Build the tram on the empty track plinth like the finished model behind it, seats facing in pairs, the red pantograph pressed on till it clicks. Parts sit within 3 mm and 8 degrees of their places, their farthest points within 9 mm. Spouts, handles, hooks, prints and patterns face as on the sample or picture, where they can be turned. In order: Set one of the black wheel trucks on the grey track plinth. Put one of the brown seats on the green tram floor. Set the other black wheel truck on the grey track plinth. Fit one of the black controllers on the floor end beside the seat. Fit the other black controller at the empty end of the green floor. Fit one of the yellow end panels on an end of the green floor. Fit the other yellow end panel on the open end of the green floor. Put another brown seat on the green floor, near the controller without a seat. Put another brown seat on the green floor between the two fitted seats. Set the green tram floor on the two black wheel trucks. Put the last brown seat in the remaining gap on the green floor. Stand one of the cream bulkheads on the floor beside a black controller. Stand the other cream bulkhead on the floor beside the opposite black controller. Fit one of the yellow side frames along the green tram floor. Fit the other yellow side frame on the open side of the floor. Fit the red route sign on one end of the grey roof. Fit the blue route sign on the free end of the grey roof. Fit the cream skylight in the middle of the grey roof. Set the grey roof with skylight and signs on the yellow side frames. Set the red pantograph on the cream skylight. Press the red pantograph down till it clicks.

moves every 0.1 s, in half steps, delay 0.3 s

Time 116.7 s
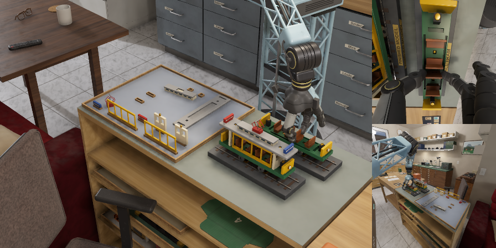C534 R589741599504600499570498571032t500471675i530599675m500526678r470599675e558618698

Rt500499500
Rt500499500
R500498500t500497500m500502500
R500494500t500493500i500508495m500507500r500508495
R500488500t500493500i500515491m500507500r500514491
R500470502t500496500i500515490r500519487
R498452502t500499500i500513490m500501500r500515489
R486426504i500510492r500511491
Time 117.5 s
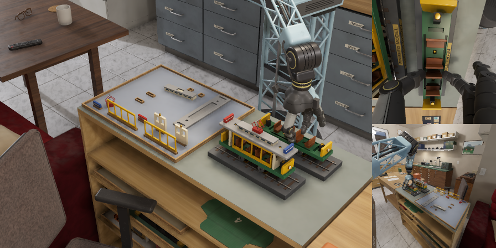C534 R589740599504600499570498571041t500466676i530601674m500531678r470601674e558618698

R470410506i500509493r500507494
R440414509i500506495
R414432513502500500500
R396456517r500501499
R390470519i500501499
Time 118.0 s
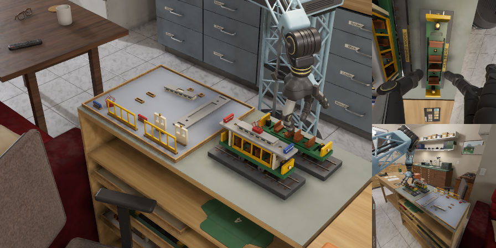C534 R587726599504600499570498572049t500462676i530622660m500535678r470622659e557610702

R386480519502500500500
R384486517502500500500
R384496519504500500500
R386500519
R386502519502500500500
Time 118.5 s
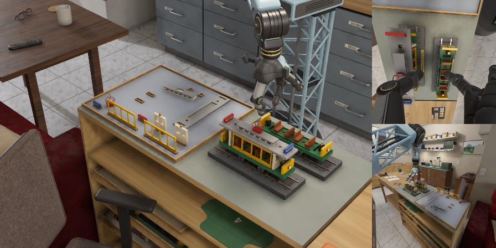C534 R562714604504600500570497572049t500462676i530624657m500535678r470624657e545604711

R386506519502500500500
R384512519
R386516519502500500500
R388522519
R390530517502500502500
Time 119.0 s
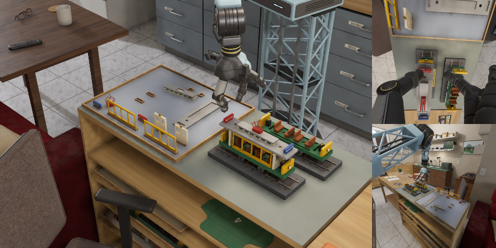C534 R532714609504600502570495572049t500462676i530624657m500535678r470624657e533607717

R398542517502500502500
R408552515
R432558511
R456558508e478548496
R480546504
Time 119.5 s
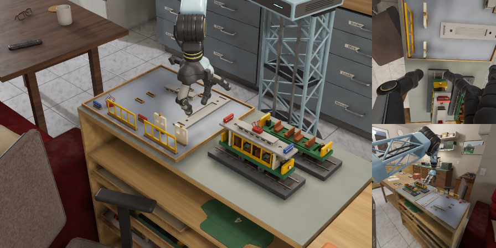C534 R507720614504600504569494572049t500462676i530624657m500535678r470624657e523617719

R490532502
R498518502
R500512502
R500506500
hold
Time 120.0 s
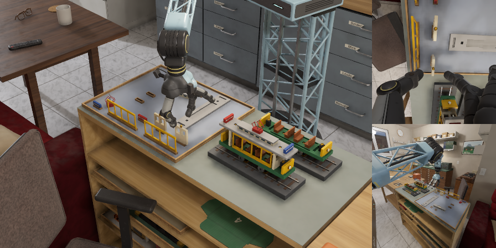C534 R493733616504600504569494572049t500462676i530624657m500535678r470624657e518627719

hold
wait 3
R500502500t500503500m500496500
Rt500504500m500495500
R500504500502502500500t500504500m500495500
R500504502t500504500m500495500
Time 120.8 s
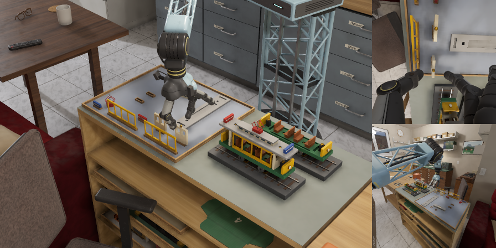C534 R493735616504600504570494572049t500462676i530624657m500535678r470624657e518628719

R502506502t500504500m500495500
R500506502t500504500m500495500
R500510502t500504500m500495500
R500514500t500504500m500495500
R500518500t500504500m500495500
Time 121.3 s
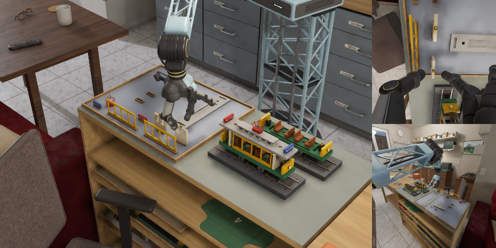C534 R493736616504600505570494571036t500468676i530624657m500527678r470624657e518629718

R500518500t500504500m500495500
R500518500t500504500m500495500
R500516500t500504500m500495500
R500512502t500504500m500495500
R498508502t500504500m500495500
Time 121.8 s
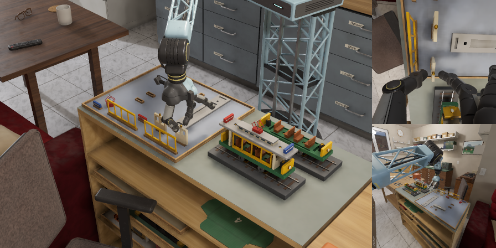C534 R493740616504600505570494571023t500473675i530624657m500520678r470624657e518631717

R498504502t500504500m500495500
R500502500t500504501m500495500
Rt500504501m500495500
Rt500504500m500495500
Rt500501499m500498499
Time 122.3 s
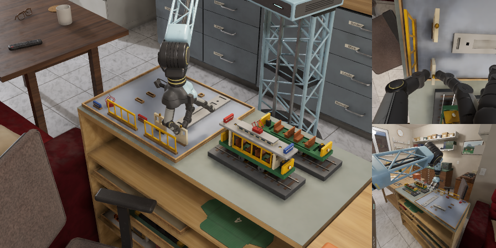C534 R493743616504600505570494571010t500479675i530624657m500513678r470624657e518633717

Rt500506497i500497502m500490495r500497503
Rt500511495i500493506m500483491r500494505
Rt500514494i500492506m500479489r500493506
R500496500i500492506r500492506
R500478500i500492506r500492506
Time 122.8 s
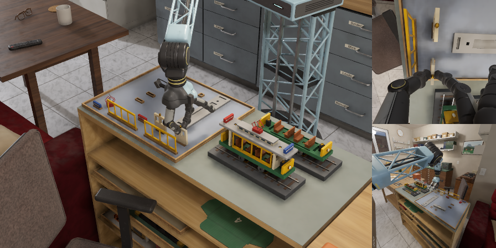C534 R493743616504600505570494571005t500481676i530624657m500509679r470624657e518633717

R502454500i500492505r500492506
R508422498i500492505r500492505
R518402496i500492505r500492505
R534394490500508500500i500492505r500492505
R552396487500518500500i500492504r500492505
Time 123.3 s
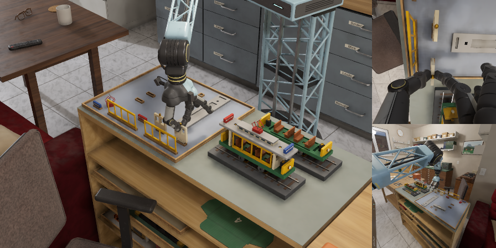C534 R493739616504600505570494571002t500483675i530611667m500508677r470612667e518630718

R570406483500530500500i500491504r500492504
R582418479500540500500
R592430475500544500500
R598440475500546500500i500498501r500497501
R604448475500546500500
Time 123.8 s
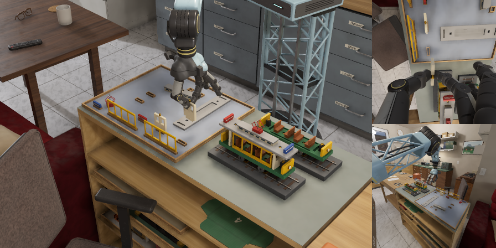C534 R503714613504600504578495562002t500483675i530598674m500508677r470600674e524614719

R608456473500546500500e552466485
R608462471502546500500
R610468471502546500500
R612472471500546500500
R614476473500546500500
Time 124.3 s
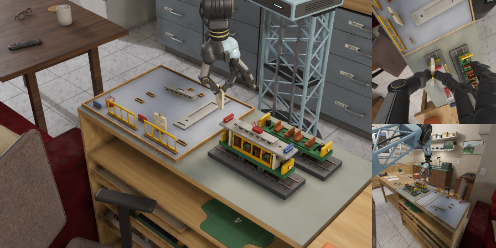C534 R526700607504600501595495530002t500483675i530595676m500508677r470595676e538602717

R612482473500546502500
R614488471500546502500
R616496471500546502500
R614504471500546500500
R610518471500546500500
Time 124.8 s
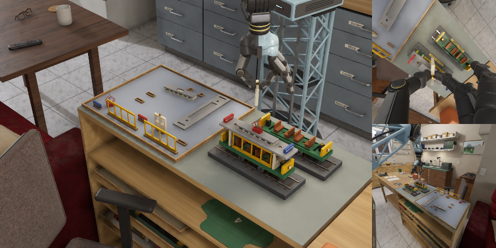C534 R557693598504600500599496485002t500483675i530594676m500508677r470595676e554596711

R608532473500546500500
R600554475500544500500
R588570479500540502500
R566586485500528502500
R548594489500514500500
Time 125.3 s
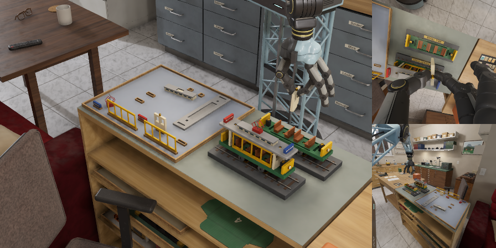C534 R586695591503600499585497447002t500483675i530594676m500508677r470595676e572599703

R528590494
R514576496
R506554500498500500500
R504536500
R502520500
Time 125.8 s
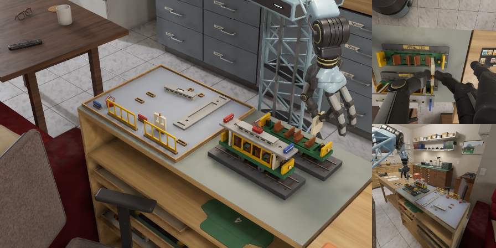C534 R602714586502600499571498430002t500483675i530594676m500508677r470595676e583610695

R500512500
hold
hold
hold
hold
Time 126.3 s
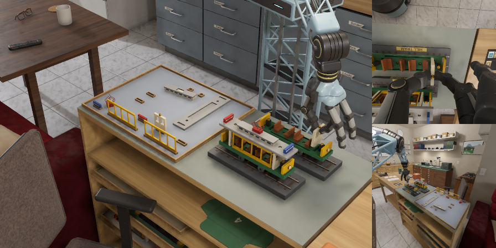C534 R603726586502600499571498430002t500483675i530594676m500508677r470595676e584615693

R500502500498500498500
R500504498496502496500
R498506498
R500506498498500498500
R500506498
R500506500
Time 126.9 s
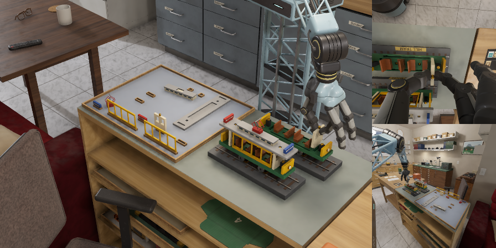C534 R603727586503600497571496430002t500483675i530594676m500508677r470595676e583614693

R498506500
R498508500
R498510500
R500510500
R500510502
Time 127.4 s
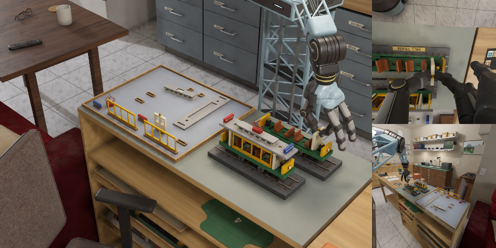C534 R603728585504600496571495430002t500483675i530594676m500508677r470595676e582615693

hold
R500502502
hold
hold
Rm500481491
